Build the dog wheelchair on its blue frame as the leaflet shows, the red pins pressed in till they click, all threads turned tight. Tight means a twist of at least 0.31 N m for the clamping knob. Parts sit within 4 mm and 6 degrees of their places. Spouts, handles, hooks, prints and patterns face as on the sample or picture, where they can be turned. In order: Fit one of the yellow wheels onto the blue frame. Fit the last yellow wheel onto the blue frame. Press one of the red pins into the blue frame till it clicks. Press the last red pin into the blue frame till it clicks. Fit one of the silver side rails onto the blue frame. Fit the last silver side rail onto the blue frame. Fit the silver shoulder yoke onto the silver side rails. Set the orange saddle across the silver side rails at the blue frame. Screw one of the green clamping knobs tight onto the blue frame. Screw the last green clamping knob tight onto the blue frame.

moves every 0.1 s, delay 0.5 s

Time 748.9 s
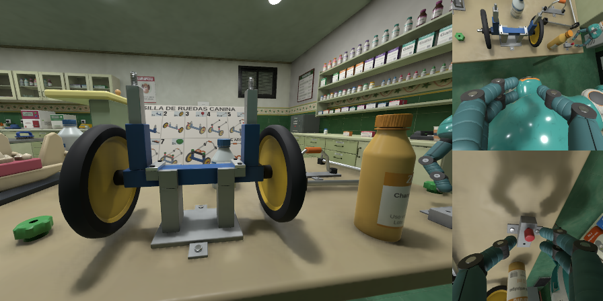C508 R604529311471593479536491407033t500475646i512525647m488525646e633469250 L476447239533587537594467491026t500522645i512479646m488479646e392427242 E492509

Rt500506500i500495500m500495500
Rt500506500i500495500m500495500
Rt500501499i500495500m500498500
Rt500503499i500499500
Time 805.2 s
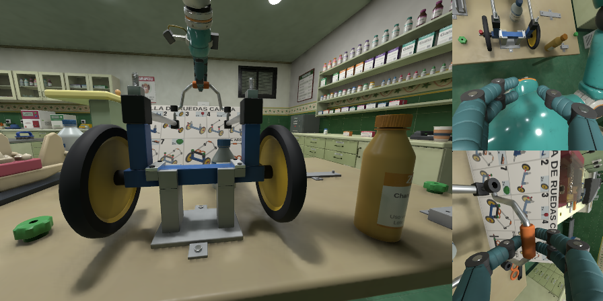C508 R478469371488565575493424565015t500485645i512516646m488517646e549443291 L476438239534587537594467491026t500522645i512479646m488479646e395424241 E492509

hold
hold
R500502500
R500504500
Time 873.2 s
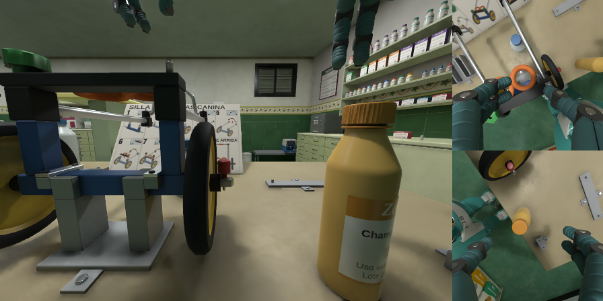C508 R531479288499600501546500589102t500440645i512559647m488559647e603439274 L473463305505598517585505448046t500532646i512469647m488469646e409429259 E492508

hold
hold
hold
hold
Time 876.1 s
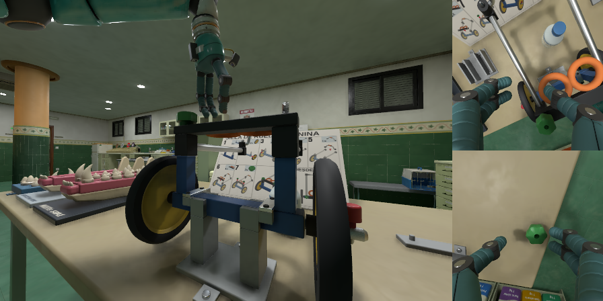C499 R634534251498600499597501477062t500460645i512539647m488539646e626461179 L493478333513598513550504414046t500532646i512469647m488469646e418444302 E521499

hold
L501500500
R500500501
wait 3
R502503496500502500500t500505500i500495500m500495500
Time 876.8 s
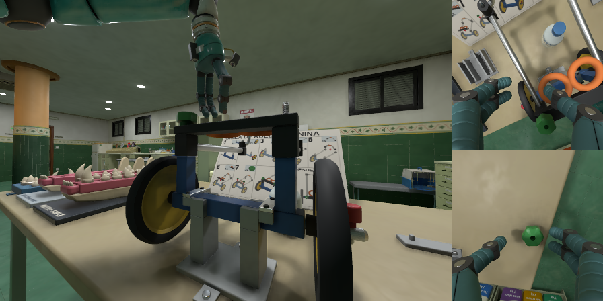C499 R635535251498600499597502476062t500460645i512539646m488539646e626461179 L493478333513598513550504414046t500532646i512469647m488469646e418444302 E521499

R504507493500504499500
R503512494t500505500i500495500
R501515497t500505500i500495500m500495500
R500513499t500505500i500495500m500495500
R500509500t500505500i500495500m500495500
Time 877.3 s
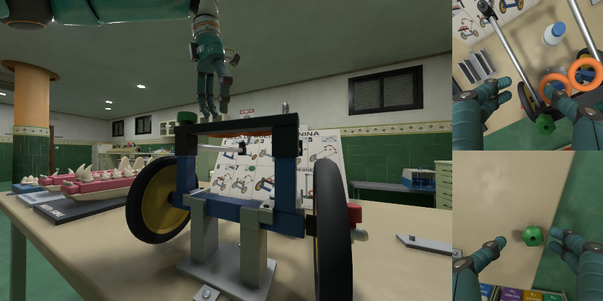C499 R635535251498600499597502476062t500460645i512539646m488539646e626461179 L493478333513598513550504414046t500532646i512469647m488469646e418444302 E521499

Rt500505500i500495500m500495500
Rt500505500i500495500m500495500
Rt500505500i500495500m500495500
Rt500505500i500495500m500495500
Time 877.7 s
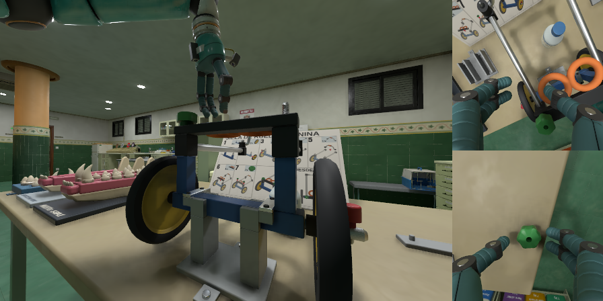C499 R636540249499600499596501473051t500465646i512534647m488534646e626461178 L493478333513598513550504414046t500532646i512469647m488469646e418444302 E521499

Rt500505500i500495500m500496500
Rt500505500i500495500m500496500
Rt500502500i500495500m500496500
Ri500499500m500499500
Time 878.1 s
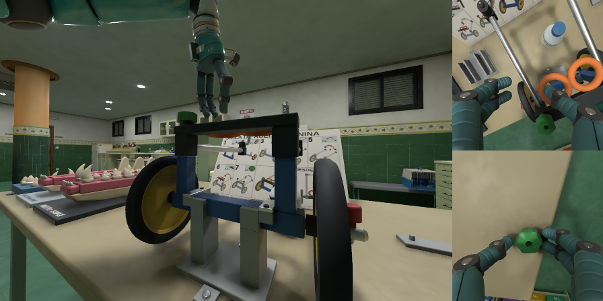C499 R636542249499600499596501473040t500471646i512528647m488528646e626462179 L493478333513598513550504414046t500532646i512469647m488469646e418444302 E521499

Rt500508497i500495498m500496498
Rt500514495i500491497m500492497
Rt500518493i500487495m500488496
Rt500516494i500488496
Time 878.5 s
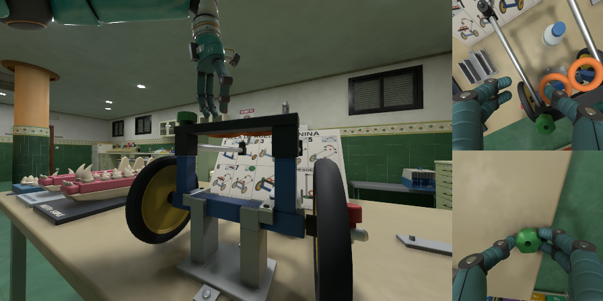C499 R636542249499600499596501473030t500476646i512523647m488523647e626462179 L493478333513598513550504414046t500532646i512469647m488469646e418444302 E521499

Ri500487496
R500495500
R499489500
R496481502500499500500
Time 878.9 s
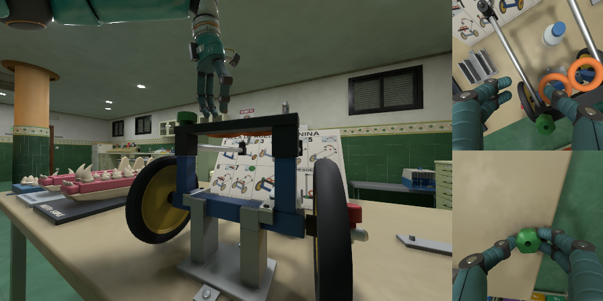C499 R636542249499600499596501473027t500478645i512523647m488523646e626462179 L493478333513598513550504414046t500532646i512469647m488469646e418444302 E521499

R491475504500496500500
R479472509500489500500
R465472513500482501500
R456472518500478501500
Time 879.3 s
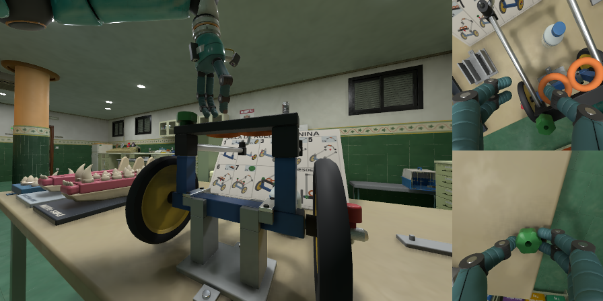C499 R636540249499600499596501473027t500478645i512522646m488522646e626462179 L493478333513598513550504414046t500532646i512469647m488469646e418444302 E521499

R453472519500476500500
R452473520500475500500
R452473519500475501500
R451473519500476501500e500495532
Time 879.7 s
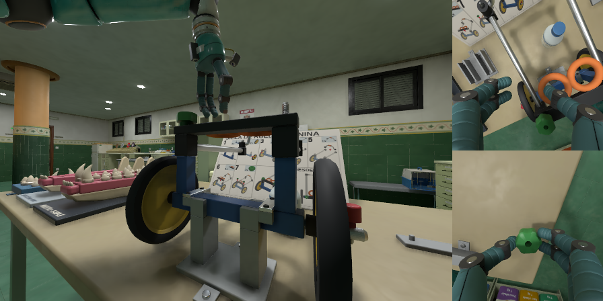C499 R629530252499600499599501484027t500478645i512522646m488522646e625460178 L493478333513598513550504414046t500532646i512469647m488469646e418444302 E521499

R452473520500476501500
R452473520500475501500
R452473520500475501500
R452473519500476501500
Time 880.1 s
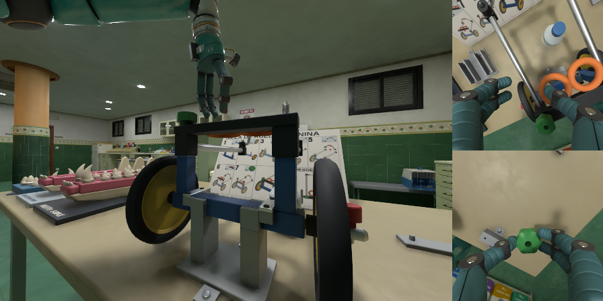C499 R609518260499600499598501520027t500478645i512522646m488522646e626460186 L493478333513598513550504414046t500532646i512469647m488469646e418444302 E521499

R452473519500476501500e484489544
R452473520500475501500
R451473520500475501500
R451474520500476501500
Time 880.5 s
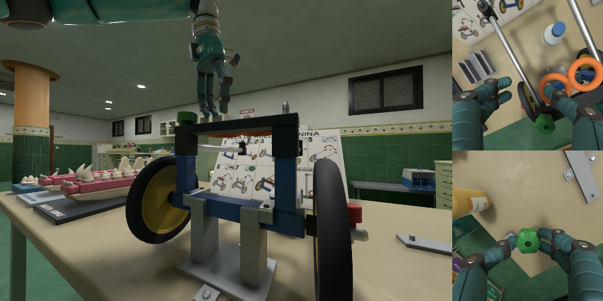C499 R588506268499600499584501554027t500478645i512522646m488522646e625458202 L493478333513598513550504414046t500532646i512469647m488469646e418444302 E521499

R451475520501476501500e468482538
R450478520501475501500e464477533
R449481520501475501500e461480532 L500499500
R448485521500476501500e458481529
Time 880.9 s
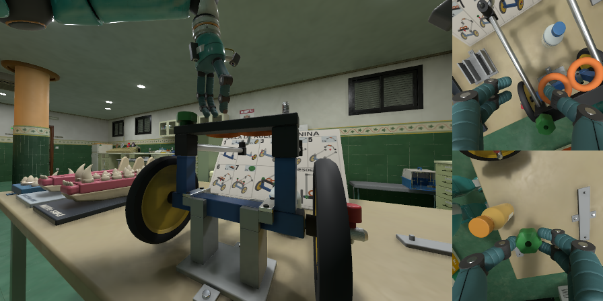C499 R567494277499600498559502581027t500478645i512522646m488522646e618454222 L493478333513598513550504414046t500532646i512469647m488469646e418444302 E521499

R448489521500477501500e456486528
R453491519501479501500e459492525
R461493516501482501500
R473495511501487501500
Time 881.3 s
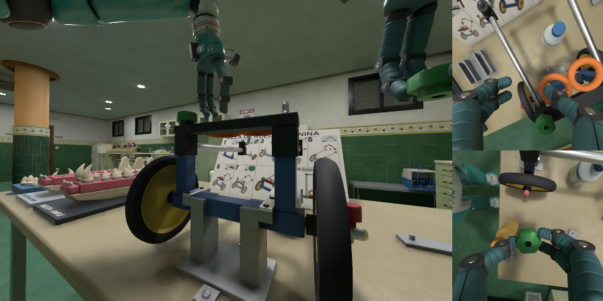C499 R545484285499600498526502597027t500478645i512522646m488522646e604447239 L493478333513598513550504414046t500532646i512469647m488469646e418444302 E521499

R483497507501492501500
R493499503
R498500500500499500500
hold
